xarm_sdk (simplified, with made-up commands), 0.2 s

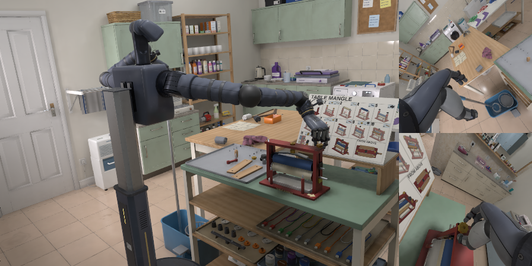R 471 -682 234, 0 -1 -100, -28 -96 1, 19, tips 15 23 124, 15 70 125, 6 44 68, -9 40 60, -22 40 54. L 410 345 512, 0 1 -100, -100 0 0, 75, tips 15 -2 125, 24 -92 125, 6 -92 126, -10 -40 66, -21 -40 59. Base. Camera -815 -1355 701, 63 73 -26, 74 -67 -8
right.set_servo_cartesian([471.3, -681.9, 234.4, 179.7, 0.0, -16.6])
right.set_gripper_position(170)
right.move_thumb(15.1, 22.9, 123.9)
right.move_index(15.1, 70.3, 125.2)
right.move_middle(6.2, 43.9, 68.1)
right.move_ring(-9.3, 39.9, 59.6)
right.move_little(-21.7, 39.8, 54.2)
left.set_servo_cartesian([409.8, 344.6, 512.1, 180.0, 0.4, -90.1])
left.set_gripper_position(666)
left.move_thumb(15.4, -1.8, 124.6)
left.move_index(23.8, -91.9, 125.3)
left.move_middle(6.2, -92.1, 125.6)
left.move_ring(-10.0, -40.2, 66.3)
left.move_little(-21.0, -39.6, 59.4)
base.move(0.0, 0.0, 0.0)

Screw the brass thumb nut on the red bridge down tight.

right.set_servo_cartesian([471.6, -682.1, 234.3, 179.7, 0.0, 8.4])
right.set_gripper_position(177)
right.move_thumb(15.5, 22.9, 123.9)
right.move_index(15.1, 71.3, 125.2)
right.move_middle(6.2, 43.6, 70.4)
right.move_ring(-10.4, 40.4, 63.6)
right.move_little(-21.6, 39.8, 57.2)
left.set_servo_cartesian([410.5, 345.2, 511.8, 180.0, 0.4, -90.1])
left.set_gripper_position(667)
left.move_thumb(15.4, -1.7, 124.6)
left.move_index(23.8, -91.9, 125.2)
left.move_middle(6.2, -92.2, 125.6)
left.move_ring(-10.0, -40.3, 66.0)
left.move_little(-21.4, -39.5, 58.7)
